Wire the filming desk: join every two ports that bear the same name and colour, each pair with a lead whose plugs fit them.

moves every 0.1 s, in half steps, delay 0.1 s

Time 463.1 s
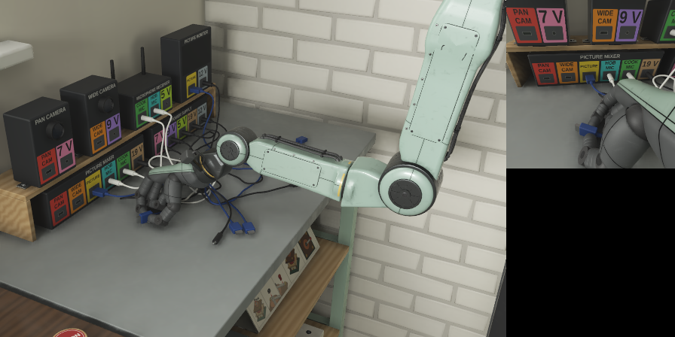C527 R451678529457583464436500577000t522541629i525567631m508553581r486550571e576632494

R500496500t503524486i505478485
R500488500t504529483i506474481m500501498r500501498
R500472500t504529482m500501497r500501497
R500466500i506473480
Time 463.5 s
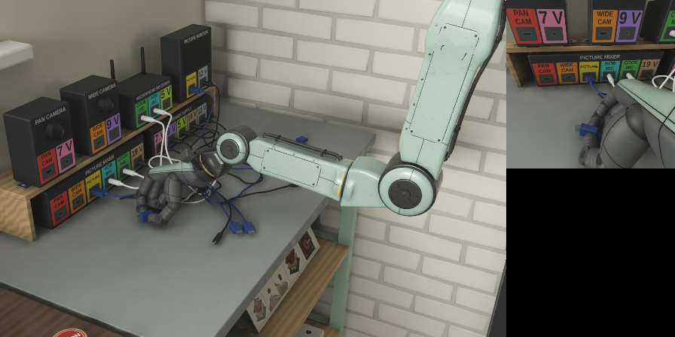C527 R451677529458583464436500577000t522542629i525566631m508553580r486550571e576632493

R500478500t505529481m500501497r500501498
Ri506472479
hold
hold
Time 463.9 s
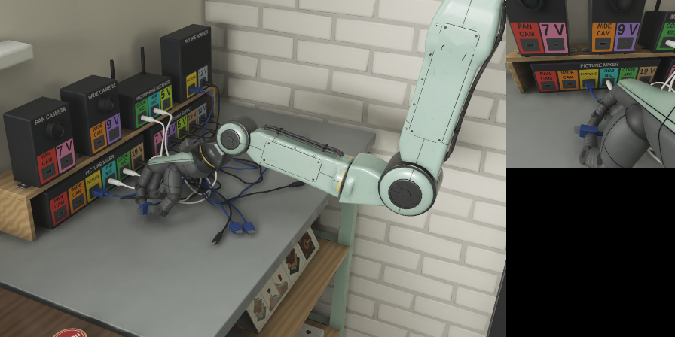C527 R451672529458583464436500577000t521542629i525566632m508554576r486552568e576632494

R498492501492504501500
R495482504484510501500
R491476505477514499500t505530480i506472477r500500499
R489476506470516499500
